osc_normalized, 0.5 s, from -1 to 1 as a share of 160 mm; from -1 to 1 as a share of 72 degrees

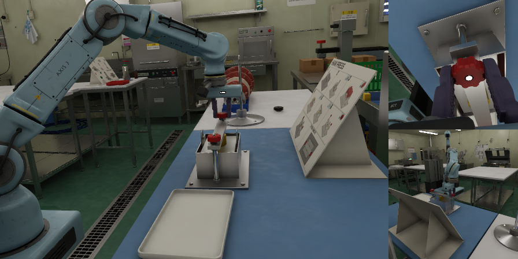R 483 -437 137, 0 0 -100, -8 -100 0, 31. Camera -492 -551 364, 95 19 -27, 17 -98 -8

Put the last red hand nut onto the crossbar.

[0.072, -0.058, 0.005, 0.000, -0.001, -0.808, 0.39]
